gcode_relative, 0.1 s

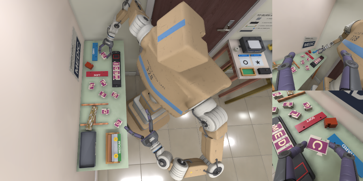R 163 -551 88, 62 24 -75, 37 -93 1, 58, tips 0 -37 146, 0 38 146. L 279 97 438, 3 -100 -7, -91 -6 42, 126, tips 0 75 146, 0 -74 147. Base. Camera 389 160 1258, -23 -23 -95, -83 55 7

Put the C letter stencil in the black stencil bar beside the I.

T1 G91 G1 X-0.6 Y3.5 Z0.5 A0.0 B0.0 C3.9 S43.4
T2 G91 G1 X0.3 Y-0.3 Z-0.1
